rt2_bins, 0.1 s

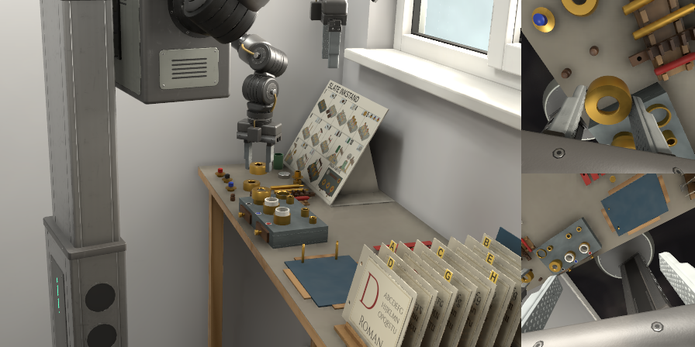R 381 -135 457, 0 0 -100, -45 -89 0, 110. L 429 252 105, 0 0 -100, 62 -78 0, 48. Base. Camera -502 -1456 701, 46 84 -30, 88 -47 3

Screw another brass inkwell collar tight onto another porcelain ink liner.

0 128 128 128 128 128 128 0 125 117 130 128 128 151 158 128 128 128
